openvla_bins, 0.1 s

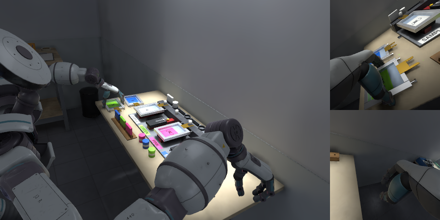R 276 271 758, -4 88 47, 97 14 -19, 26, tips 21 35 153, 34 81 154, 9 81 154. L -367 -43 1637, -3 88 47, -87 21 -44, 115, tips 21 8 153, 30 -127 154, 6 -127 155. Base. Camera 1616, 4 -88 -46

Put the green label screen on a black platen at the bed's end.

128 128 128 128 128 128 56 128 128 128 128 128 128 128 128 128 129 121 124 129 123 125 214 128 128 128 128 128 128 128 128 128 128 128 128
